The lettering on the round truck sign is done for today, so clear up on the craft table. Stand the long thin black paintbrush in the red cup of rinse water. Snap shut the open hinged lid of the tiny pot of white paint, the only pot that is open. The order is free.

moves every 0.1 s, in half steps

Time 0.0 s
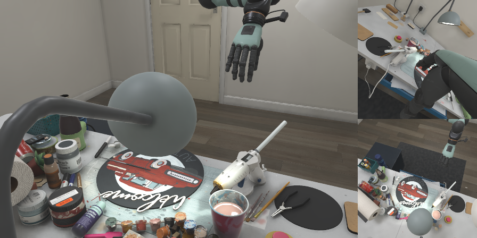C526 R551566462500600500457500410096t515488623i526605624m505606625r484606622l460602603e529516550

hold
B500505500
B500517500
B500532500
B500545499
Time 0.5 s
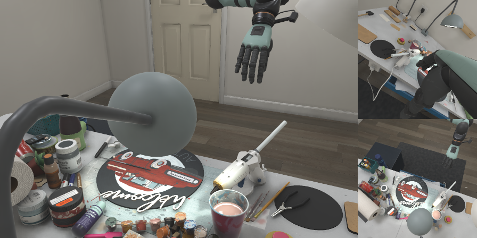C526 R559566458500600500457500410096t515488623i526605624m505606625r484606622l460602603e536516546

B500552499
B500552499
B500546500
B500536500
B500521500
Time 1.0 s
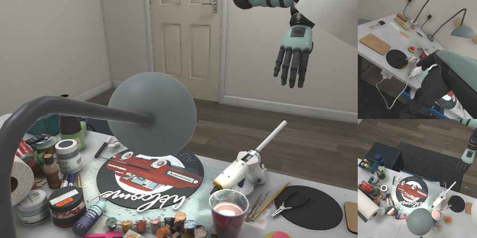C526 R582566447500600500456500410096t515488623i526605624m505606625r484606622l460602603e559516535

hold
hold
hold
hold
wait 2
Rm500496500
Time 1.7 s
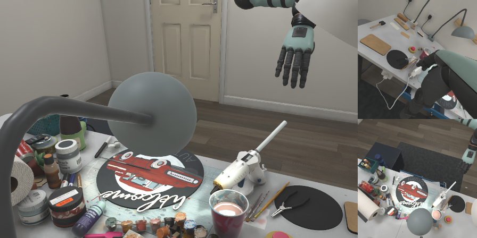C526 R582566447500600500456500410096t515488623i526605624m505606625r484606622l460602603e560516534

Rm500476497r501484501l501495502
Rm500449480r504456492l506472506
Ri500499500m500444456r505438465l512443491
Rm500464456r503451447l512442462
Rm500487472l506465453
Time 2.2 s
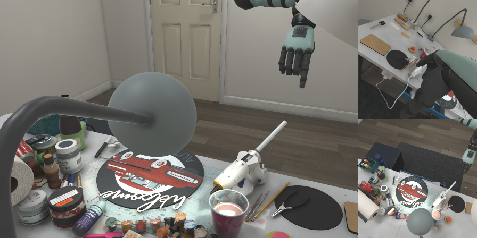C526 R582566447500600500456500410072t515488623i526604625m505546587r489543591l472546595e561516534

Ri500501500m500497491l501491468
Rm500499495r500499493l500501487
Rt500503501i500497501m500494499r500495499l501496498
Rt499510501m500499493r500500493l500500494
Rt498521503i499489503m500499493r500500493l500500494
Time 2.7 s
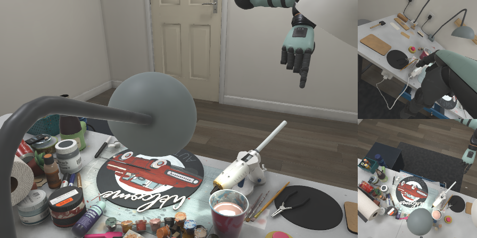C526 R582566447500600500456500410065t515491624i526602625m505540576r489536568l474535561e561516534

Rt498520502i499489502m500499493r500500493l500500494
Rt500522500i499490502m500499493r500500495l500500496
Rt502517499m500499494l500500498
Ri500494500
Ri500496500
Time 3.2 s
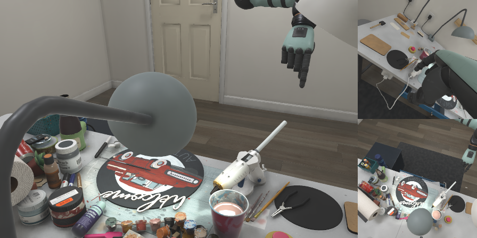C526 R582566447500600500456500410030t515520625i524590628m505540564r489538559l473536554e561516534

Ri499496500
Ri500495500
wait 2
Ri500497499
hold
R498500498i500497499
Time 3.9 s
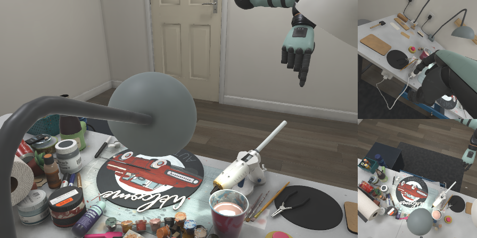C526 R582566447500600500456500410023t515522625i523580627m505540564r489538559l473536554e561516534

R495500494i500496499
R489498491i500496499
R482498483500502498500i500496499
R474498478
R467496473500502498500
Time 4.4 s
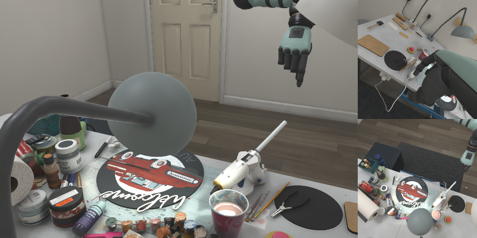C526 R578565443501600500456500410020t515522625i523575626m505540564r489538559l473536554e559516533

R461496469
R453496464498502496500
R444496463498502496500
R436494462500502498500
R430492460498504498500
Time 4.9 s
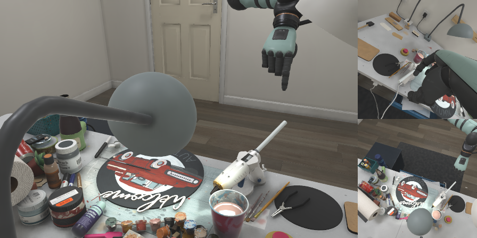C526 R564564434503600500454501411020t515522625i523575625m505540564r489538559l473536554e553516529

R420492463498504496500
R415494467
R407492468500504498500
R401492473500506498500
R396492477498504498500
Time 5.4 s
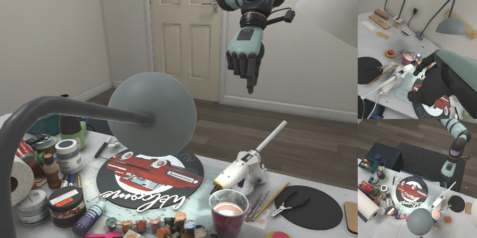C526 R539562424506600499450502413020t515522625i523575625m505540564r489538559l473536554e543517525

R392492484498504498500
R389492492500504498500
R385492498500504498500
R382492507500506500500
R385492514502506500500
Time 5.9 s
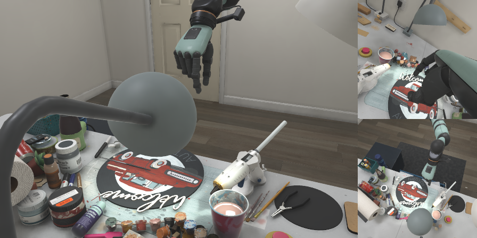C526 R508560423507600499447503415020t515522625i523575625m505540564r489538559l473536554e530517525

R387492520502504502500
R388494530502506502500
R395496536502506500500
R397496539504504502500
R404496545504504502500
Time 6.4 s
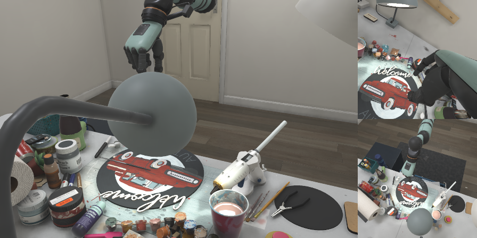C526 R477558431506600502443505418020t515522625i523575625m505540564r489538559l473536554e519518528

R412496548504506502500
R416498552504506502500
R424498549504504502500
R432498550504504502500
R440498548504504500500
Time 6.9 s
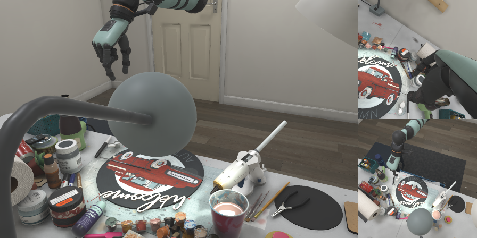C526 R455557445505600505439507421020t515522625i523575625m505540564r489538559l473536554e512518533

R448500547504504500500
R455498540504504502500
R465500535
R468498529502502502500
R476500524
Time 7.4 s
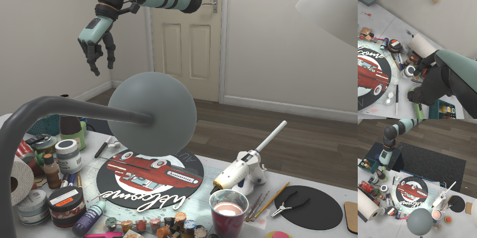C526 R443557456505600508437510423020t515522625i523575625m505540564r489538559l473536554e508518537

R487500513502502500500
R493500511
hold
hold
R500500498
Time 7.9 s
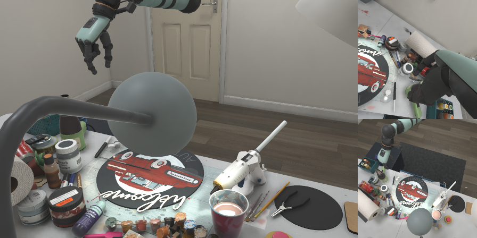C526 R441557459505599509436510424020t515522625i523575625m505540564r489538559l473536554e507518537

hold
hold
R500506500e500508500
R500518500e500518500
R500530502e500530500
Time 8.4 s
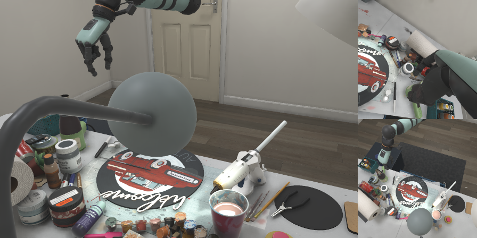C526 R441559458505599509436510424020t515522625i523575625m505540564r489538559l473536554e507520537

R500538500e500538500
R500546500e500542502
R500550500e502542502
R500546500e500540502
R500540500e500540500
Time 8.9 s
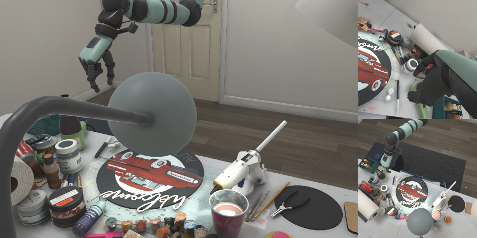C526 R441572459505599509436510424020t515522625i523575625m505540564r489538559l473536554e507531538

R500540500e500540500
R500542500e500540500
R500540500e500540500
R500536500e500540500
R500538500e500540500
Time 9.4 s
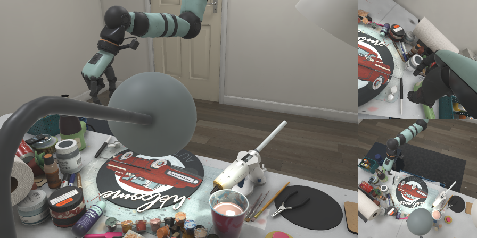C526 R441583459505599509436510424020t515522625i523575625m505540564r489538559l473536554e507543538

R500540500e500540500
R500540500e500540500
R500540500e500540500
R500540500e500540500
R500540500e500540500
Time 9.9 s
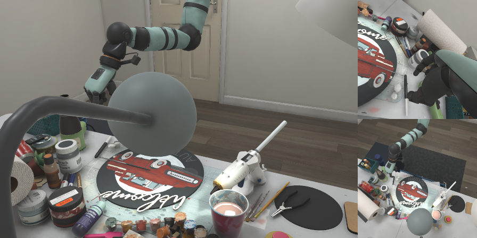C526 R441594459505599509436510424020t515522625i523575625m505540564r489538559l473536554e507554538

R500540500e500540500
R500536500e500540500
R500530500e498540498
R500518500e498530498
R500506500
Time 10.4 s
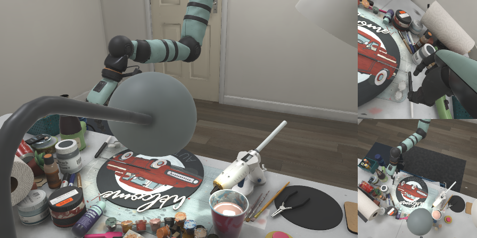C526 R441603459505599509436510424020t515522625i523575625m505540564r489538559l473536554e507564537

hold
hold
hold
R500502500
R500504500
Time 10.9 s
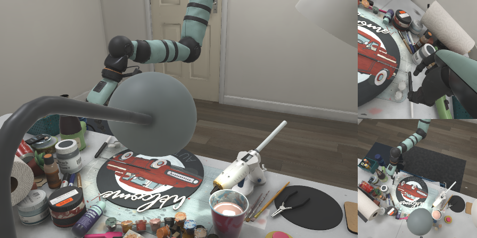C526 R441603459505599509436510424020t515522625i523575625m505540564r489538559l473536554e507564537

R500512496504498498500
R497522494508498495500
R495536488513498493500
R495548486517496490500
R495548486517496492500
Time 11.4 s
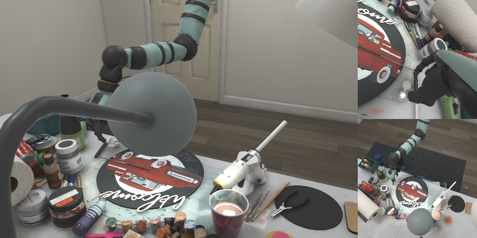C526 R440612456511597521439523424020t515522625i523575625m505540564r489538559l473536554e503561532

R495544490514498495500
R499534494508498495500
R498524498
R498516500502500500500
R500510500
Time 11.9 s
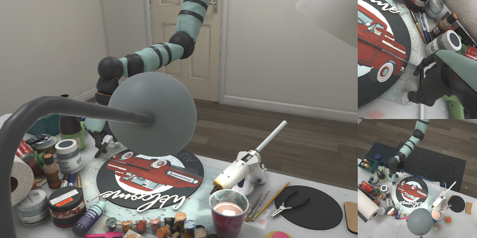C526 R440620456514595527441529425020t515522625i523575625m505540564r489538559l473536554e500558527

R500504500
hold
hold
hold
Ri499492500
Ri500494501
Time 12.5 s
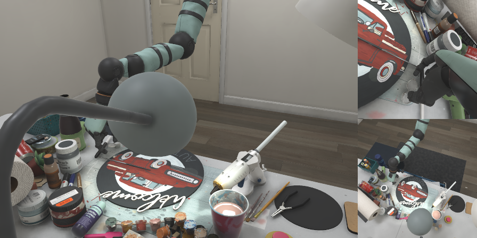C526 R440620456513596526441529425020t515522625i523574626m505540564r489538559l473536554e501558527

Ri499487497
Ri499487497
Ri499488497
Ri499488496
Ri499488495
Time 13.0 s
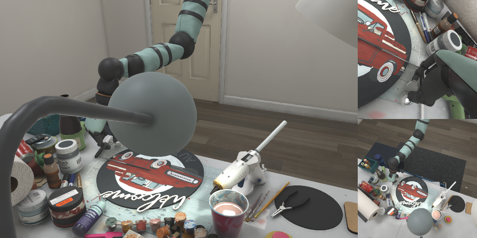C526 R440620456513596526441529425010t515522625i521555622m505540564r489538559l473536554e501558527

Ri499488495
Ri499489494
Ri500492495
Ri500495496
Ri500497497
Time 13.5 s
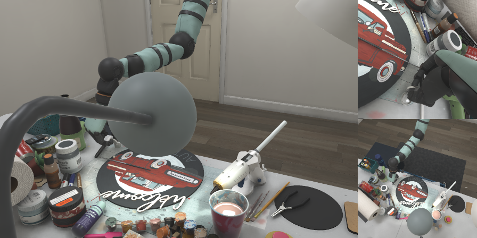C526 R440620456513596526441529425003t515522625i520540614m505540564r489538559l473536554e501558527

hold
R500500498i500499498
R498496498504500498500
R498492496508500497500
R498490496504500500500
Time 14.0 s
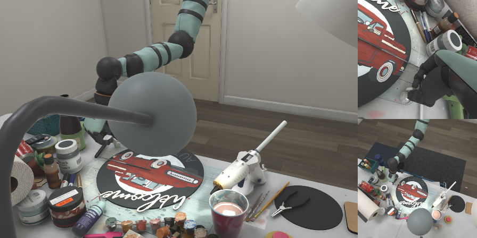C526 R439619455514595529441532426002t515522625i520538611m505540564r489538559l473536554e500557524

R502492500496500502500
R503494506485500507500
R503494508475500512500
R505496512471500513500
R507496509471500513500
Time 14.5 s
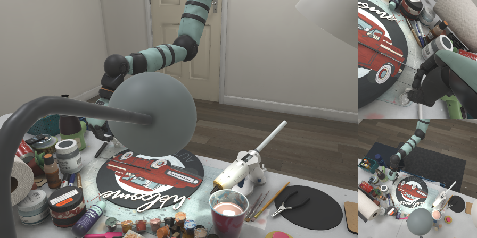C526 R440617456507599514439515422002t515522625i520538611m505540564r489538559l473536554e505563534

R505496508471500515500
R505496508471500515500
R505498510471500515500
R505498510471500515500
R505500512471500513500
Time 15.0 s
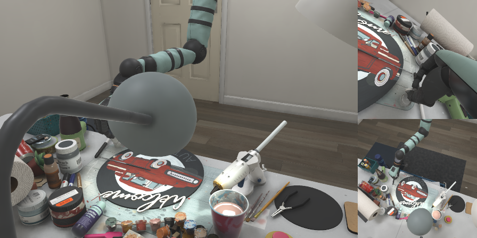C526 R441616457493599486439485422002t515522625i520538611m505540564r489538559l473536554e515569548

R505500512471500513500
R505500510471500515500
R505500508473500514500
R503502506481500510500
R500500504494500503500
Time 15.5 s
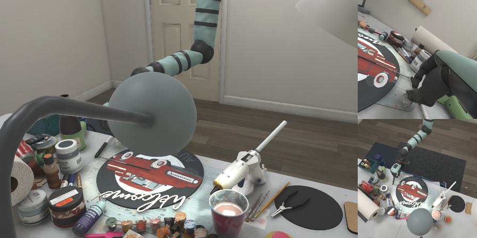C526 R442616459481591463443460429002t515522625i520538611m505540564r489538559l473536554e522571556

R500498500511500493500
R500496498523500488500
R498492498529500485500
R500490504531500485500
R503484506529500485500
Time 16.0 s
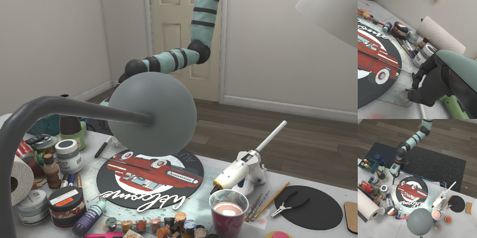C526 R442614460491598482440481423002t515522625i520538611m505540564r489538559l473536554e517570551

R507480507525500488500
R505476512519500490500
R505476512513500493500
R503486508508500497500
hold
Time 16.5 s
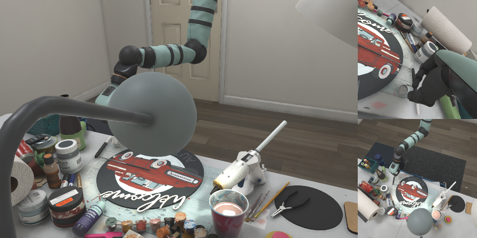C526 R444609463499600498439498421002t515522625i520538611m505540564r489538559l473536554e514569547

hold
hold
hold
hold
R500502500500498500500t500485499i501510501m500503510r500502507l500501505
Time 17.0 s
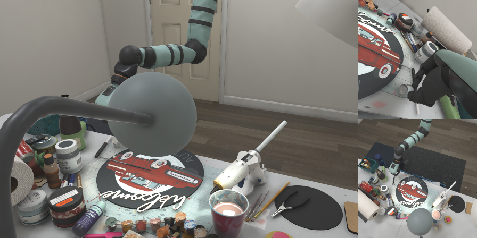C526 R444609463499600498439498421002t515522625i520538611m505540564r489538559l473536554e514569547

R500502502502496498500t500486493i502524498
R500502502502494498500t500492488m500503509
R500504502500492500500t500503485
R502506504500490500500t500508489
R500506504500488500500t500510494
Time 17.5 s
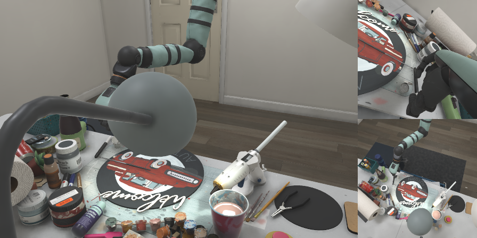C526 R444610464499600499444499417022t515516610i522562609m505543574r489540566l473537559e512568548

R500504504500488500500t500510498
R502506504500488500500t500510499
R502508504502488498500t500505500
R500506504502488498500t500503500
R498504504500490500500t500502500
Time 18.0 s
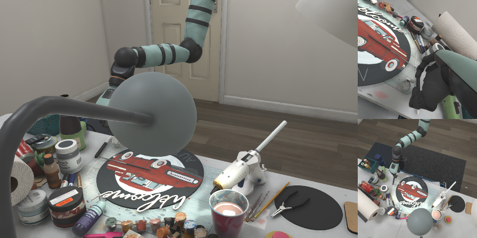C526 R444612465500600500454500411011t515527608i522562609m505543574r489540566l473537559e509567548

R502506504500490500500t500504500
Rt500501499i500498499
R498502500500496500500t501504498i500495498m500500498r500500498l500501499
Rt500501500i500500501m500500499r500500501l500501500
Rt500502500i500499500r500500501
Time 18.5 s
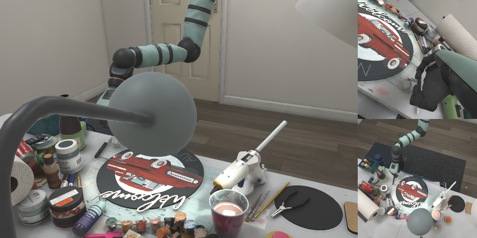C526 R444613465500600500460500409005t516531607i522559608m505544573r489540565l473538559e508567548

Rt499500501i500503501m500500501l500500501
Rt500500501
R500500500500502500500
R502504500500510500500
R504508500500518500500
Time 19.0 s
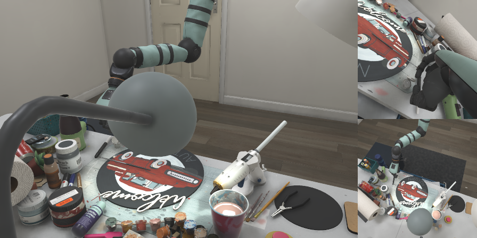C526 R444613465500600500456500410007t516531608i522562609m505543574r489540566l473538560e509567548

R504512500500522500500
R502510502500522500500
R502510504500514500500
R503510506
R503508506
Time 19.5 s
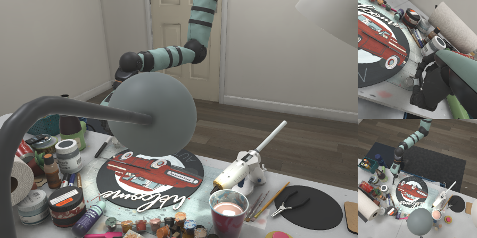C526 R445616466500600500444500417007t516531609i522562609m505543574r489540566l473538560e514569549

R505508508
R503510506
R500514502
R500516500
R500516500
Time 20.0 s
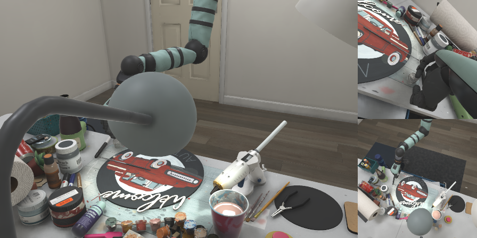C526 R446619467500600500444500417007t516531609i522562609m505543574r489540566l473538560e515569550

R500514500
R500512498
R500510498
R500508498
hold
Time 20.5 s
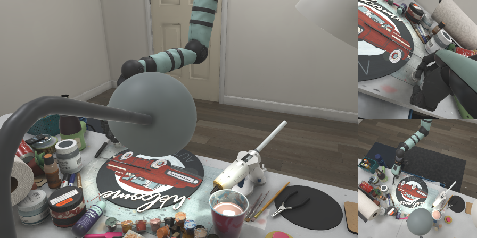C526 R446623467500600500444500417007t516531609i522562609m505543574r489540566l473538560e515569550

R500502500
hold
hold
Ri500501501
hold
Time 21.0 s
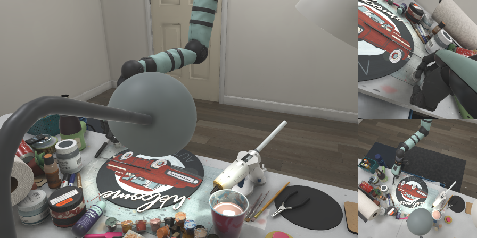C526 R446623467500600500444500417007t516531609i522562609m505543574r489540566l473538560e515569550

hold
hold
hold
hold
Ri500501502
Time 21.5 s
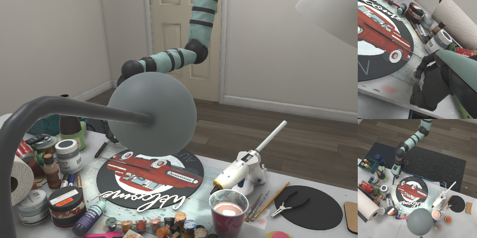C526 R446623467500600500444500417007t516531609i522562609m505543574r489540566l473538560e515569550

hold
hold
hold
hold
hold
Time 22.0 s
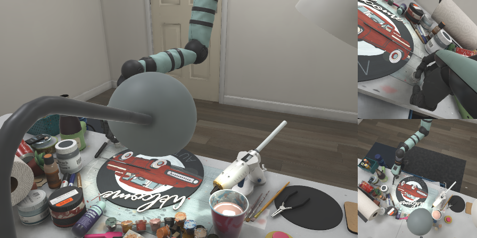C526 R446623467500600500444500417006t516531609i522561610m505543574r489540566l473538560e515569550

Ri500502501
hold
hold
hold
Ri500502501
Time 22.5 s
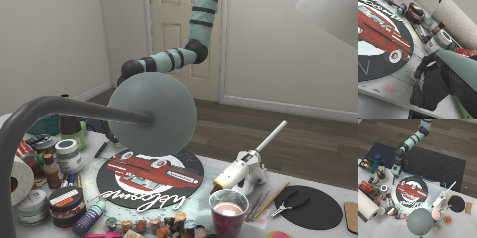C526 R446623467500600500444500417007t516531609i522562610m505543574r489540566l473538560e515569550

hold
hold
hold
hold
Ri500502501
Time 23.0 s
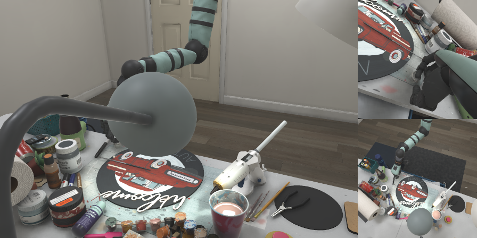C526 R446623467500600500444500417007t516531609i522562610m505543574r489540566l473538560e515569550

hold
hold
hold
hold
hold
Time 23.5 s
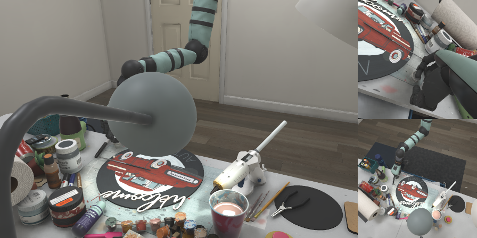C526 R446623467500600500444500417007t516531609i522562609m505543574r489540566l473538560e515569550

hold
hold
R500504500
hold
hold
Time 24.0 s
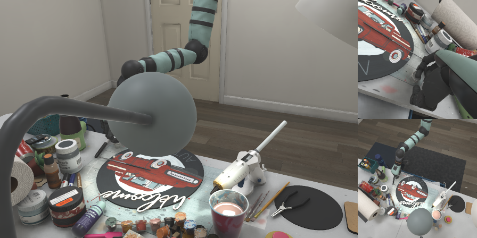C526 R446623467500600500444500417007t516531609i522562609m505543574r489540566l473538560e515569550

R500494502i500502502
R500480500
R503464492i500500501
R510456481500502500500i500499499
R524470458500504500500i500498499
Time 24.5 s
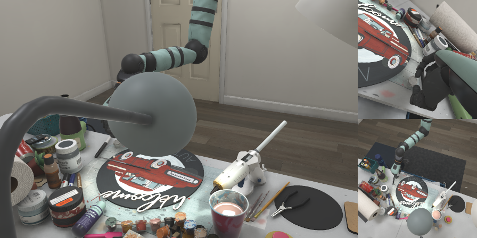C526 R447616465500600500443500418007t516531609i522563611m505543574r489540566l473538560e515569549

R538488434500506500500
R547496417500508500500
R550502413500508500500
R552504411500508500500
R550506413500508502500
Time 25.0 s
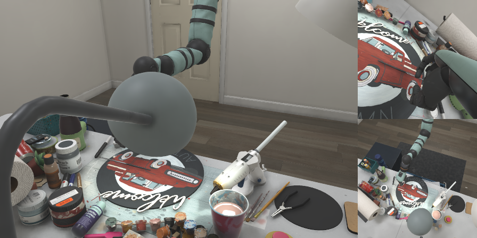C526 R459615443501600500438500422007t516531609i522562610m505543574r489540566l473538560e516566537

R543514424500506502500
R537522438500506500500
R521532464
R509540485
R502536500
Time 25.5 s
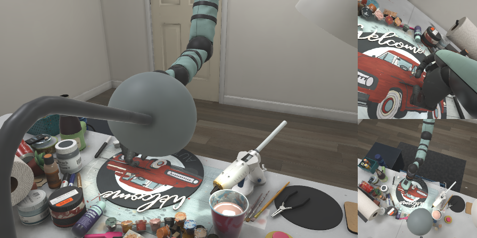C526 R467622429500600500434500425007t516531609i522562610m505543574r489540566l473538560e517562525

R500524500
R500514498
R500508500
hold
hold
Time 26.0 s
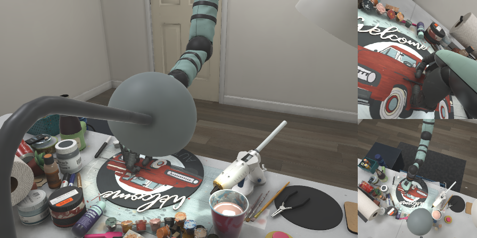C526 R468626429500600500434500425007t516531609i522562610m505543574r489540566l473538560e517562525

hold
Rt500501500i500498500
Rt500504500i500494500
hold
Rt500504500i500494500
